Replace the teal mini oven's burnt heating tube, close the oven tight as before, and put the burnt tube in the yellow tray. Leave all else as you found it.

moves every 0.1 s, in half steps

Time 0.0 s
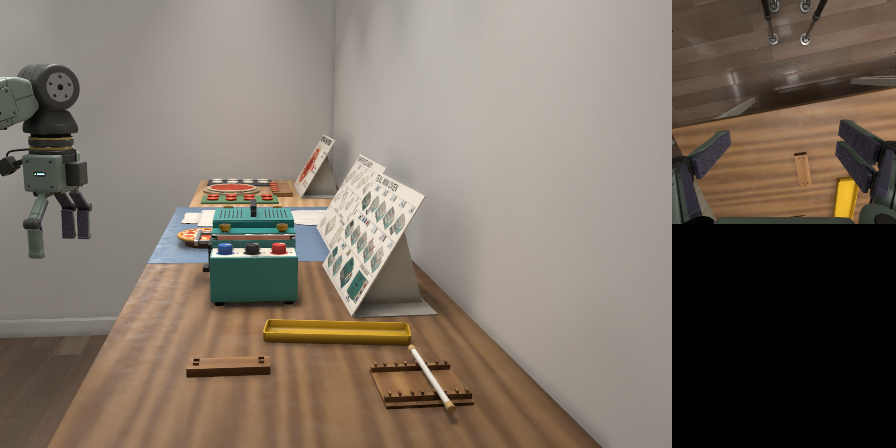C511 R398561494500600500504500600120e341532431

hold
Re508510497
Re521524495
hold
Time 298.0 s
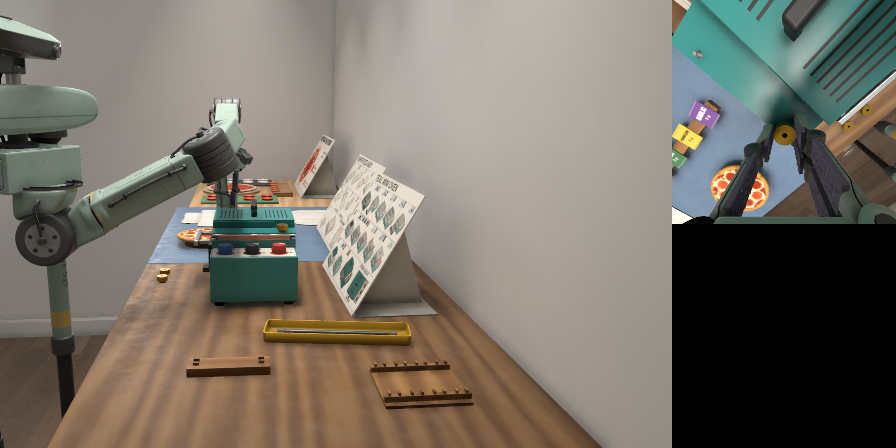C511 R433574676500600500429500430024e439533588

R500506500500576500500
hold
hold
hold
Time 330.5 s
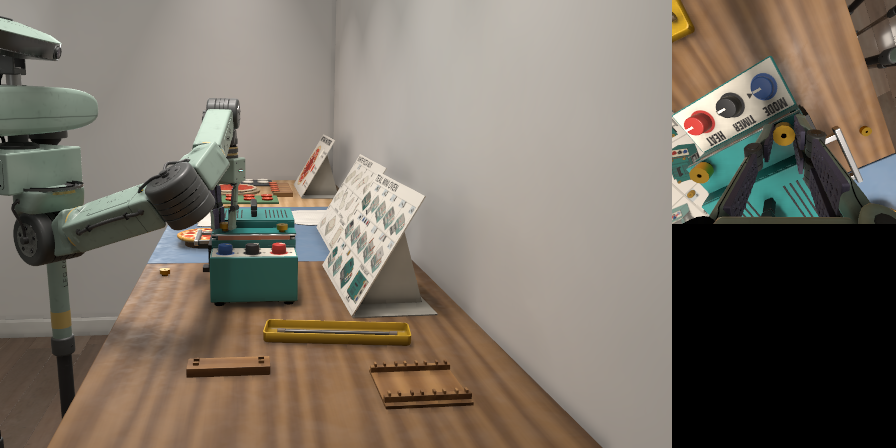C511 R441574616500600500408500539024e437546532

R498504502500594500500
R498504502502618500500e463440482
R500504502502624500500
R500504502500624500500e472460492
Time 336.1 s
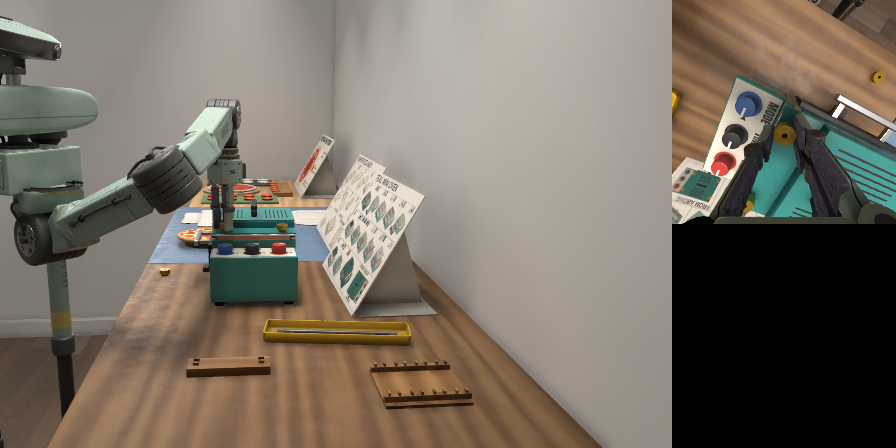C511 R441574616500600500453500588024e432539529

R500500500500628500495e468454493
R500500500500626500500e489484498
R500500502500628500500e498494500
R500500502500628500500e498496500
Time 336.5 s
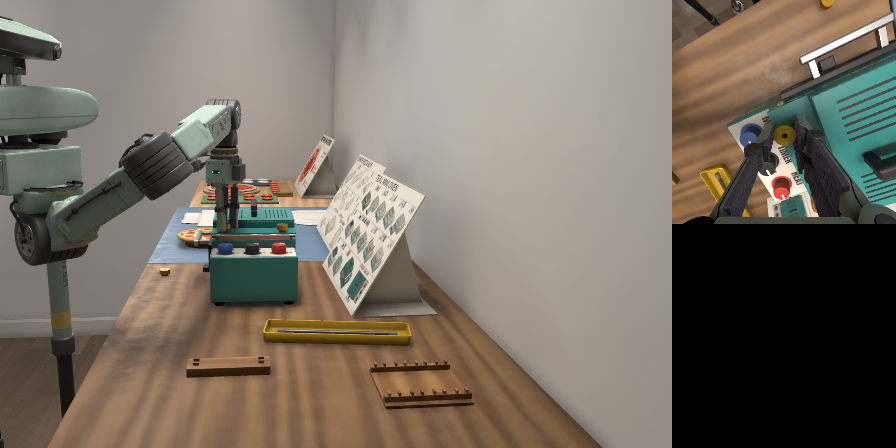C511 R441574616500600500540500592024e428532528

R500500502502628500500e500502500
R500500502502626500500e504508499
R500500502502626500500e504504499
R500500502500626500500e502502500
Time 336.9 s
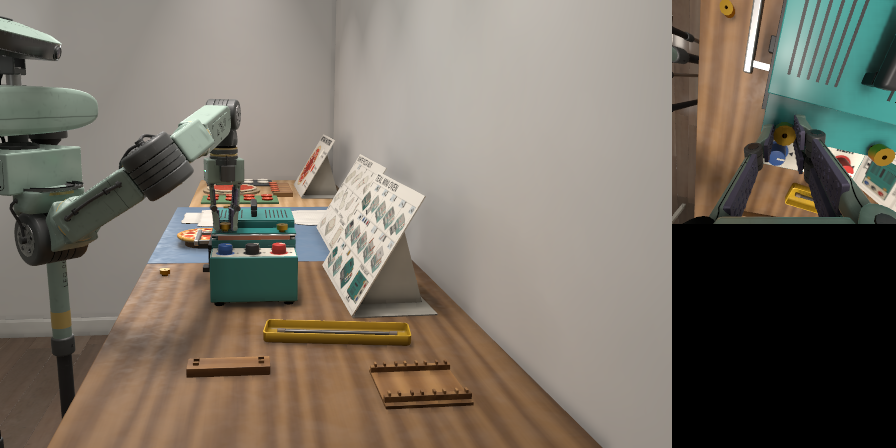C511 R441574616500600500597500526024e428533528

R500500502500628500500e496494499
R500500500502628500500e498498498
R500500500502628500500e502504500
R500500500500626500500e506510501
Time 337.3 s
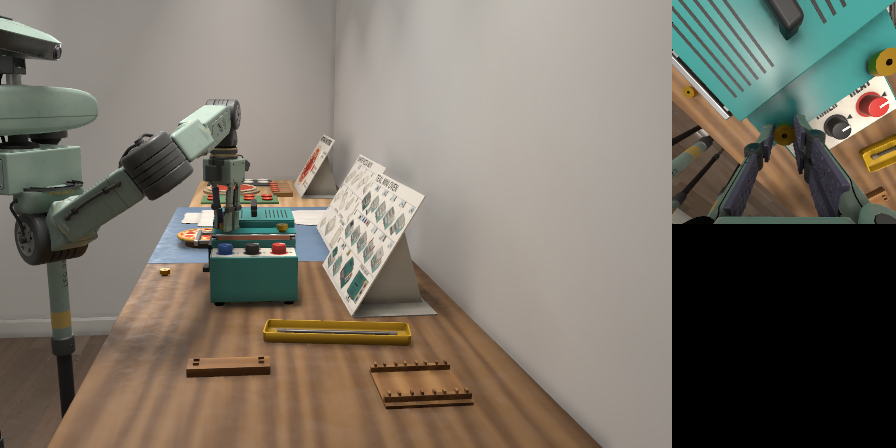C511 R441574616500600500580500441024e428532528

R500500500500628502500e500500502
R500500500500626500500e498496500
R500500500500628500500e500498500
R500500500500628500500e502502500
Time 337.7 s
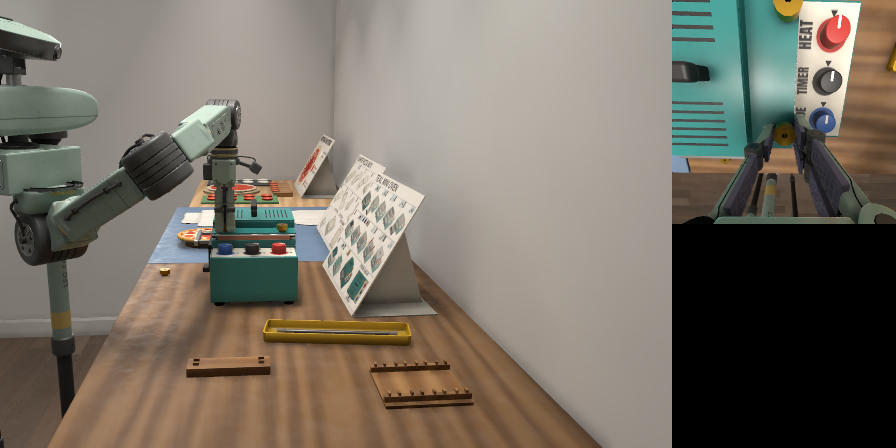C511 R441574616500600500504500400024e428533529

R500500500500628500500e502504500
R500500500502626500500e496496499
R500500500502628500500e495494497
R500500500502628500500e491488497
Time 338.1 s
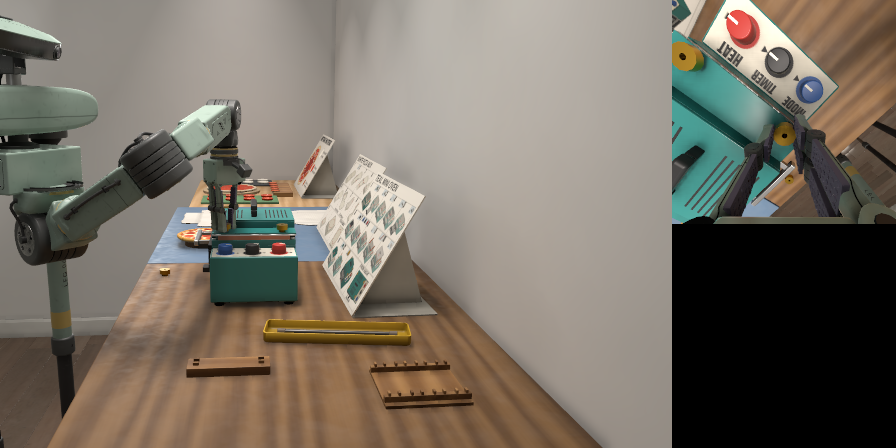C511 R441574616500600500425500434024e428532528

R500500500502622500500e489486498
R500500500500580500500
R498500500500532500500
hold
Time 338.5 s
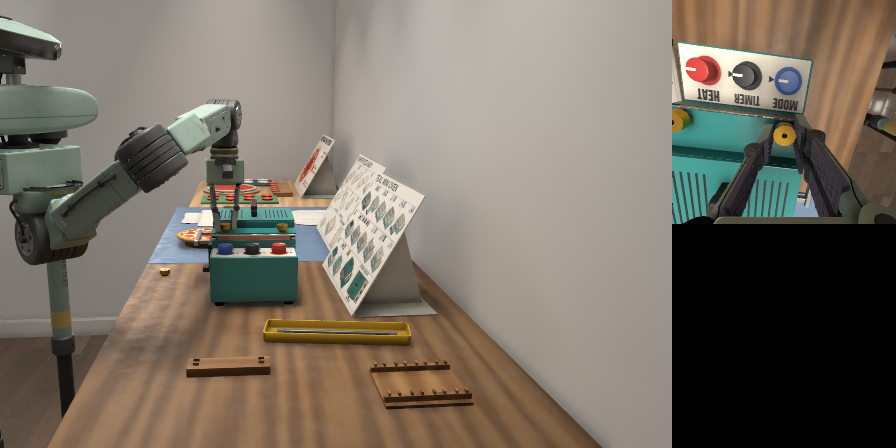C511 R441574616500600500403500475024e426529528

hold
R498500500500450500510
R498498500500400500500e539558506
R500498500500372500500
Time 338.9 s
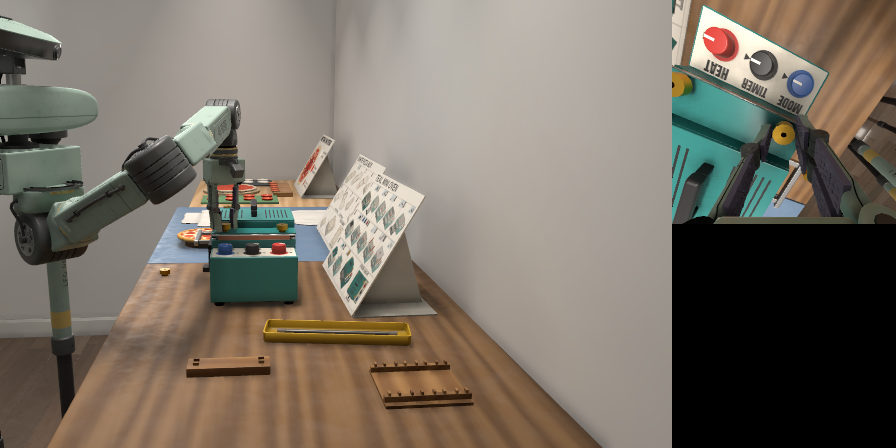C511 R441574616500600500423500436034e429534529

R502500500500374500500
R500502502500374500500e522536511
R498500502500372500500e505508505
R500500500498372498500e494488499
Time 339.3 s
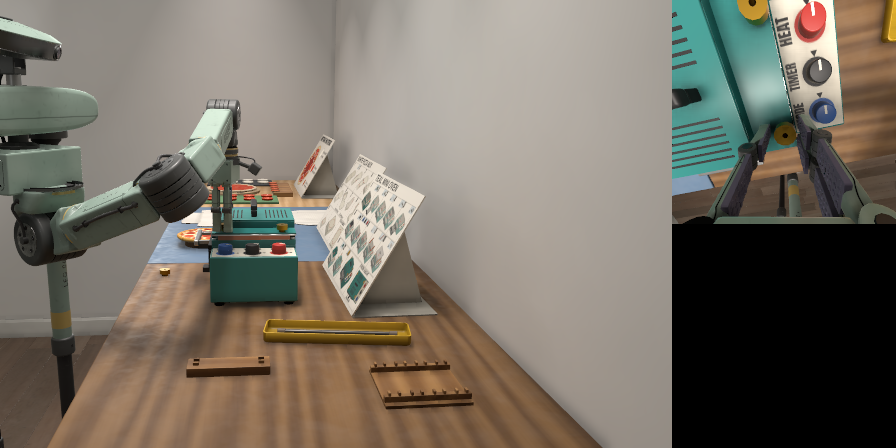C511 R441574616500600500502500400034e434542530

R500500498500374498500e498496500
R500500500500372500500e502504502
R500500500500372500500e502504502
R500500500500372500500e500500502
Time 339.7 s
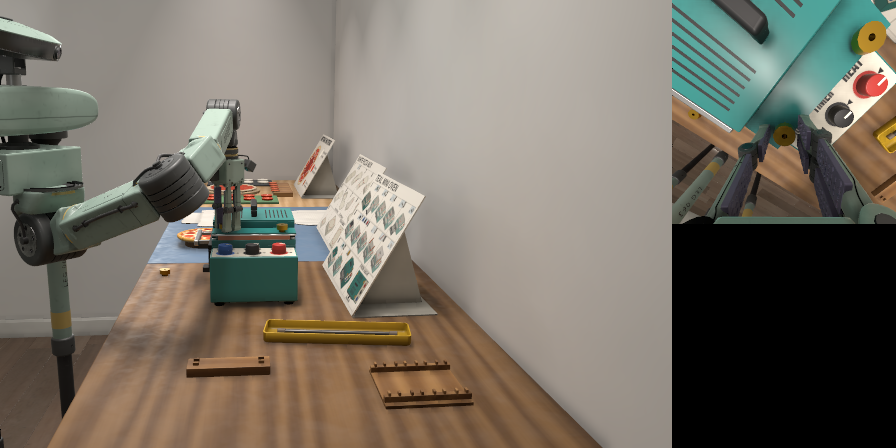C511 R441574616500600500579500439034e434542530

R498500498500374500500e498498498
R500500498500370500500e500500500
R500500500500370498500e498496500
R500500500500372498500e500500500
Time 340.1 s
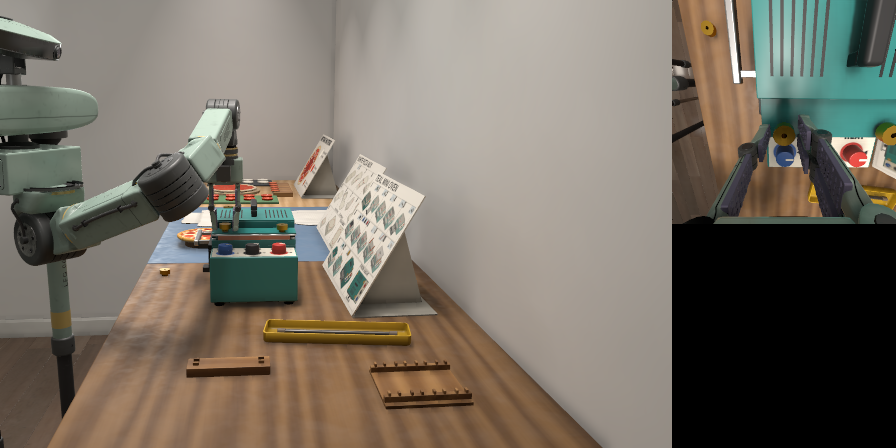C511 R441574616500600500597500525034e434542530

R500500500500376500500e500500500
R500500500500374500500e500500500
R500500500500372500500e498496500
R500500498498370498500e500500500
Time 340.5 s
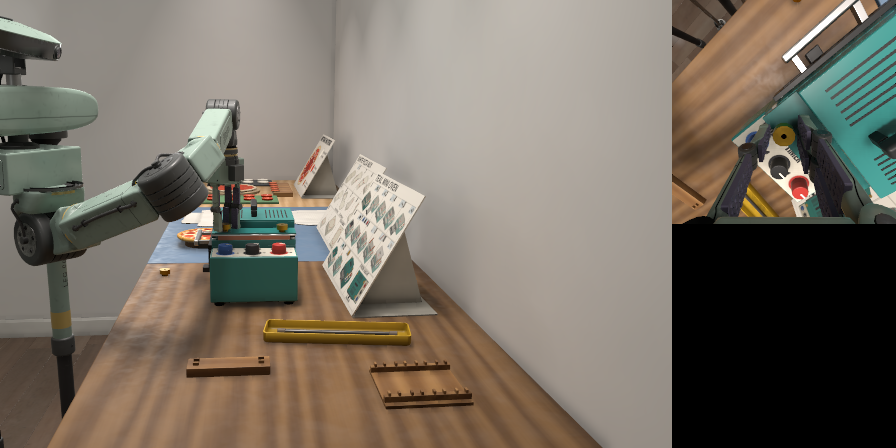C511 R441574616500600500542500591034e434542530

R502500500500372500500e505506503
R500500500500372500500e502504502
R502500500500372500494e496494499
R500500500500374498500e496494499
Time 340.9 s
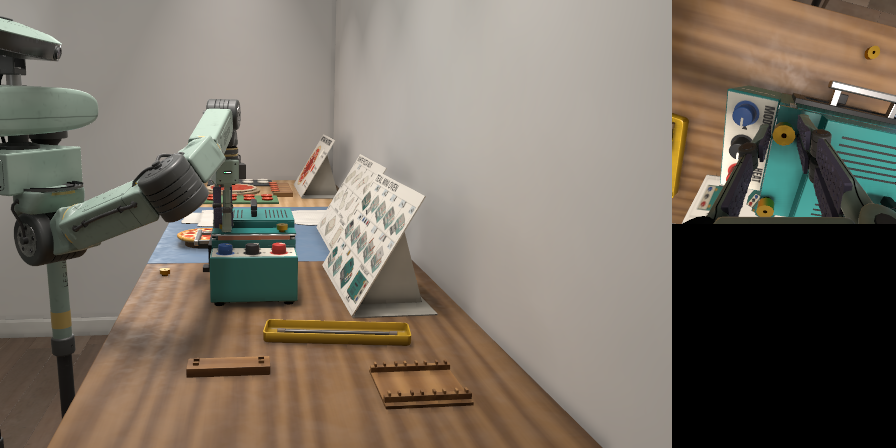C511 R441574616500600500455500589031e434542530

R500500500500388500488e500498500
R500500500500472500500
R500500500500564500500
R498500500500616500500e458434489
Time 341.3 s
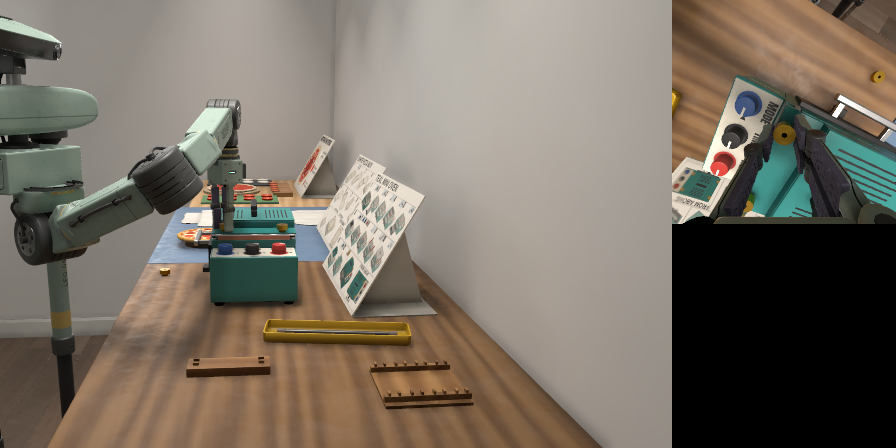C511 R441574616500600500454500589024e432539529

R498500500500628500495e468452493
R498500500500626500500e490486500
R498500500500626502500e498496500
R498500500500628502500e498496500
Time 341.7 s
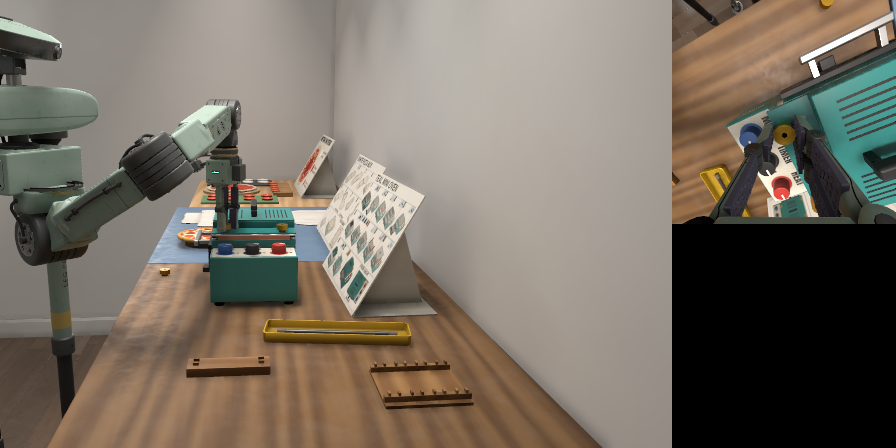C511 R441574616500600500539500592024e428533528

R498500500500628500500e500500500
R498500502500628500500e504508501
R498500502500628500500e504504501
R498500502502628500500e502502500
